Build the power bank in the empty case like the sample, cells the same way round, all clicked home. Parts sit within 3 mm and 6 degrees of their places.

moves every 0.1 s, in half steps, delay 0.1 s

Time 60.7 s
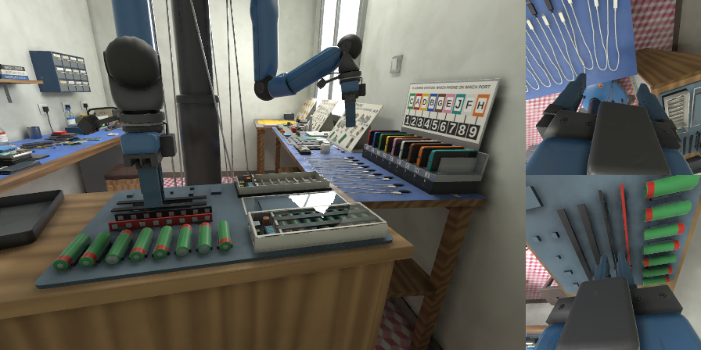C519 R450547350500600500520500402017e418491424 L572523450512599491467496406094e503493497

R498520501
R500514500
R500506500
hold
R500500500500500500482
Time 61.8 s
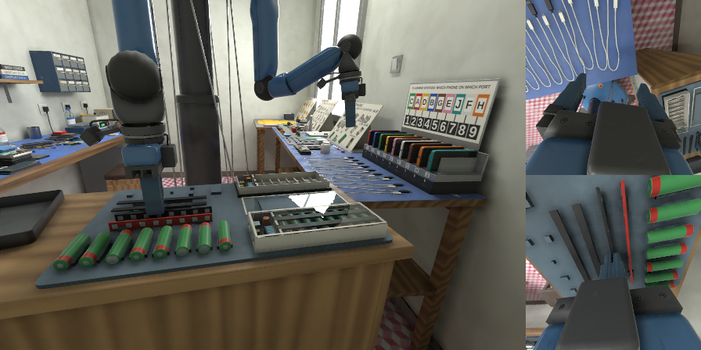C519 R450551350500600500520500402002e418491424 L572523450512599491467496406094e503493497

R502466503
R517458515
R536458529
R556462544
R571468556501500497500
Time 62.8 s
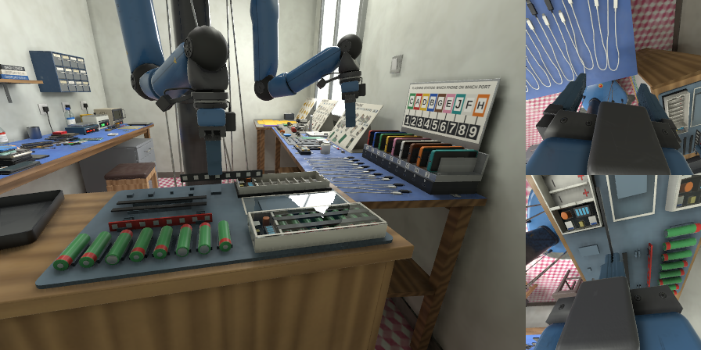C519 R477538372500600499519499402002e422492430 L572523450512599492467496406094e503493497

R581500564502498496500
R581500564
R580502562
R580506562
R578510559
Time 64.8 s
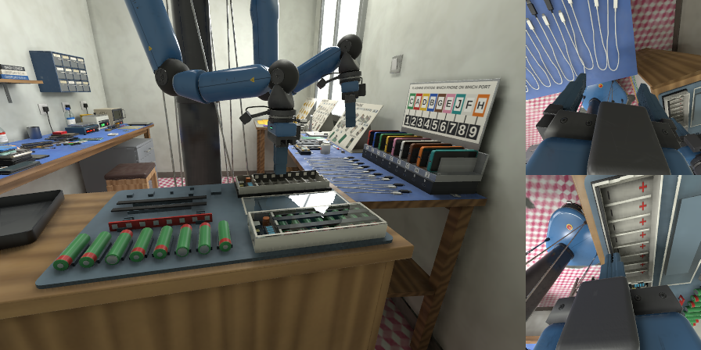C519 R511548400500600500520500402002e437488431 L572523450512599491467496406094e503493497

R500500500
hold
hold
hold
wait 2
R500492500
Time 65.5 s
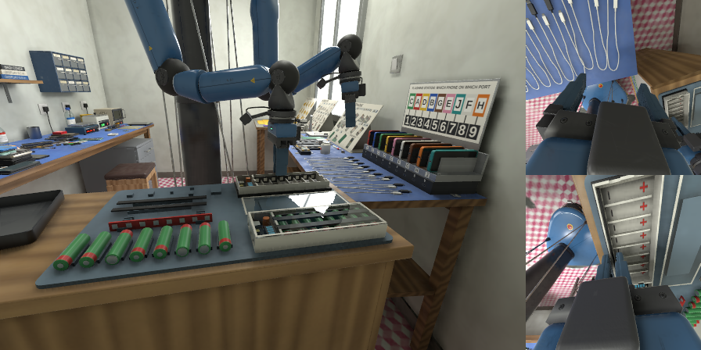C519 R511548400500600500520500402012e437488431 L572523450512599491467496406094e503493497

R496484498500500500505
R481476482
R461470464
R443476447
R428488435
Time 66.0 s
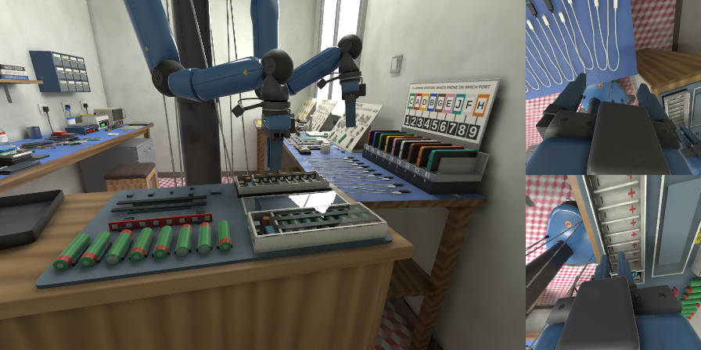C519 R505542394500600500520500402017e435489430 L572523450512599491467496406094e503493497

R423496429
R423500429
R423500429
R423500429
R425500428
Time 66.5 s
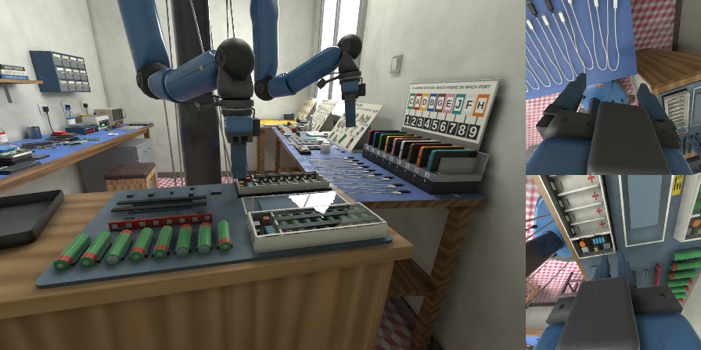C519 R484541374500600501520501402017e426491429 L572523450512599491467496406094e503493497

R425500428
R423500429
R423500429
R425506428
R427512431
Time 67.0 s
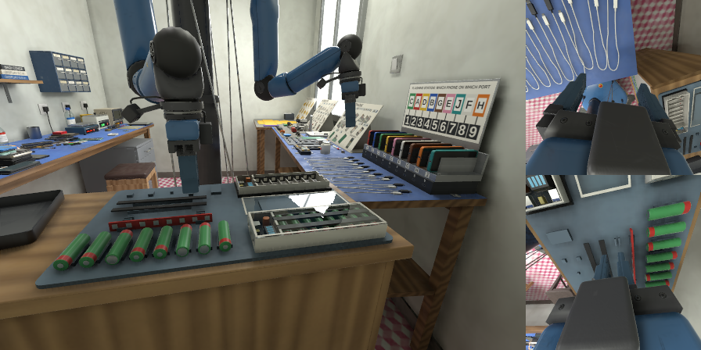C519 R463542355500600501520501402017e422490423 L572523450512599491467496406094e503493497

R440514444
R458514459
R477510480
R493502493
hold
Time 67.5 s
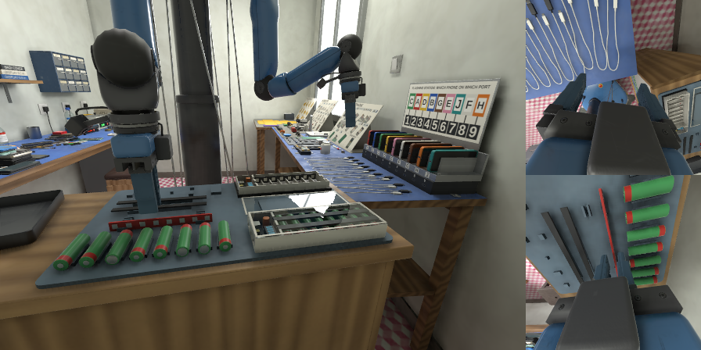C519 R451545343500600501520501402017e420489417 L572523450512599491467496406094e503493497

hold
hold
hold
R501510502498502501500
R501520502
R501524502
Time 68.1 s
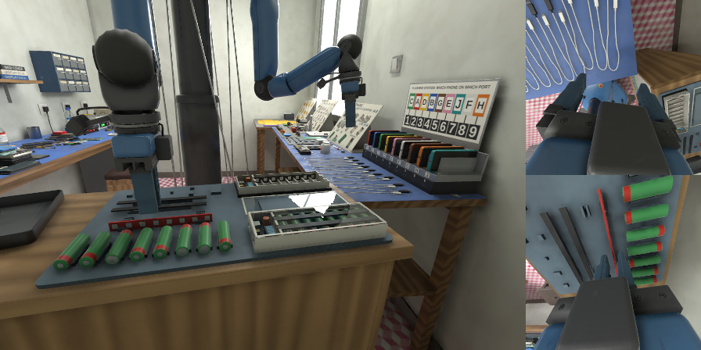C519 R451546343500600500520500402017e421489417 L572523450512599491467496406094e503493497

R501520502499500498500
R501512502
R500506500
hold
hold
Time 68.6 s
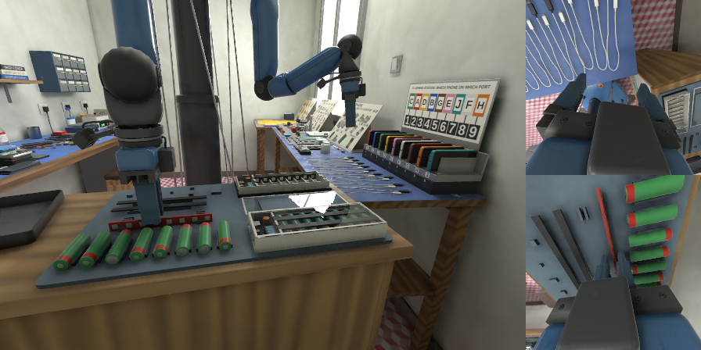C519 R451551344500600499519499402017e420489418 L572523450512599491467496406094e503493497

R500500500500500500482
hold
hold
R500500500
hold
hold
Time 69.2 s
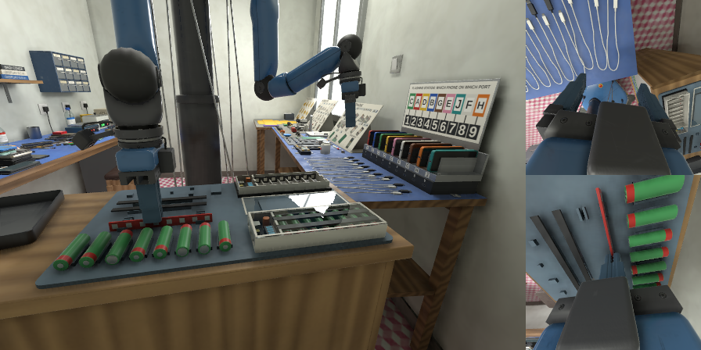C519 R451551343500600499519499402003e420489418 L572523450512599491467496406094e503493497

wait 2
R500484500
R502468503
R518460512
R537458523
R557462534
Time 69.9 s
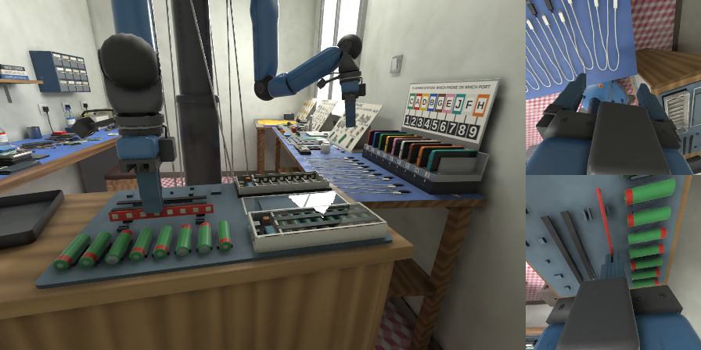C519 R453545344500600499519499402002e421489418 L572523450512599492467496406094e503493497

R571468544502500499500
R578482549
R582494551
R582500551501500497500
R582500551
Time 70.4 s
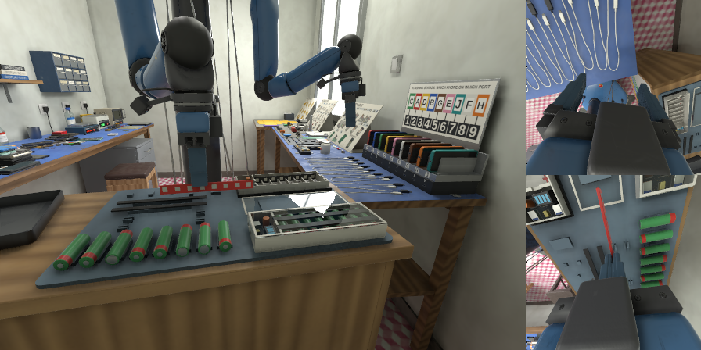C519 R472538356500600500519500402002e426489421 L572523450512599492467496406094e503493497

R582498551
R582498551
R582500551
R582500551501500497500
R582506551
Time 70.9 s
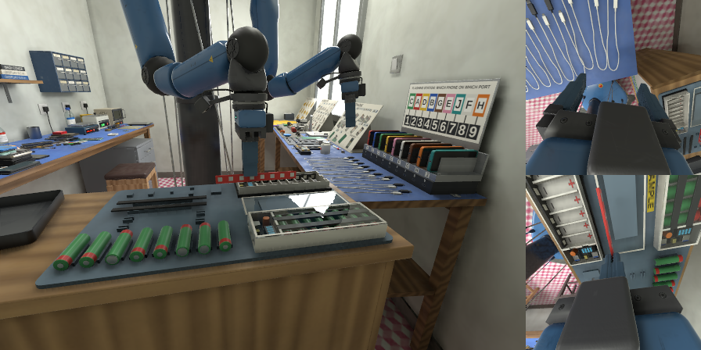C519 R495538371501600499519499402002e434488422 L572523450512599492467496406094e503493497

R578512549
R563514540502498499500
R546512529
R524508515501500497500
hold
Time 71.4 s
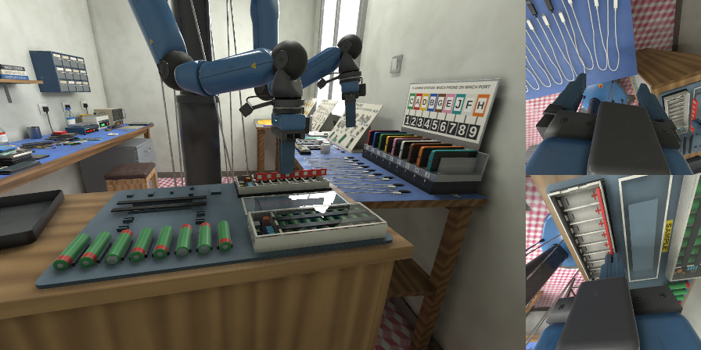C519 R514541382502600500520500402002e444484423 L572523450512599491467496406094e503493497

hold
hold
hold
hold
R500510500
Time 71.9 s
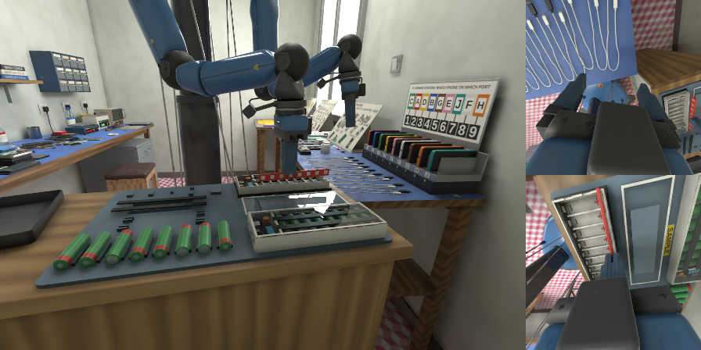C519 R515542383503600500520500402002e444484423 L572523450512599491467496406094e503493497

R498520501501500502500
R498514501
R497506499
R499510498499500503500
R499518498499500506500
